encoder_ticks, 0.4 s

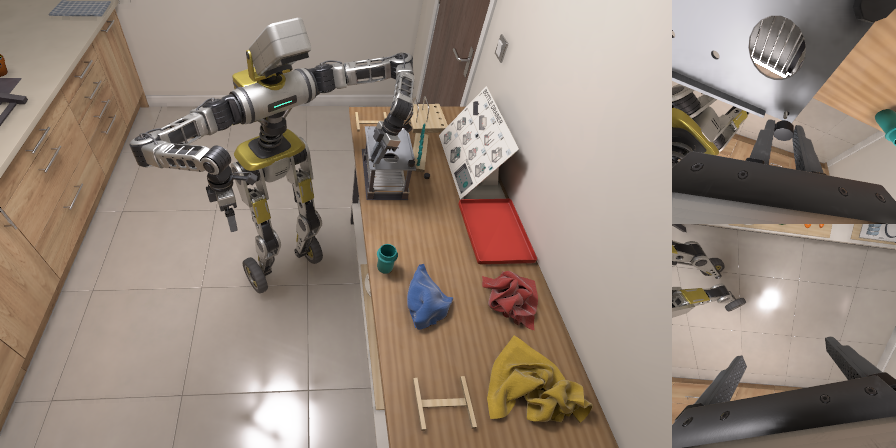R joints 112 68 -92 96 -80 106 -47, 420 -371 283, 0 0 -100, 97 -23 0, 110. L joints 109 61 -104 107 118 -81 -65, 400 216 215, -11 -32 -94, 95 -32 0, 26. Torso joints 466. Base. Camera 1291 -622 1238, -52 39 -76, 57 82 3
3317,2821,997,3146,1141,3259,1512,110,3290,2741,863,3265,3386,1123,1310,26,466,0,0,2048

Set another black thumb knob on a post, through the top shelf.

3317,2821,997,3146,1141,3259,1512,110,3276,2741,859,3268,3374,1137,1307,16,466,0,0,2048
